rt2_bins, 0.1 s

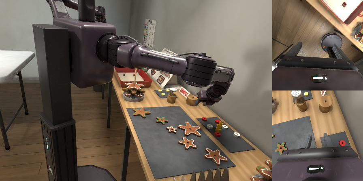R 548 -395 117, 38 49 -78, 79 -62 -1, 42. L 384 402 255, 0 0 -100, 5 -100 0, 110. Base. Camera -368 -758 555, 66 64 -40, 72 -68 10

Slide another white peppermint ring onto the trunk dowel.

0 131 111 127 130 127 113 158 128 128 128 128 128 128 0 128 128 128
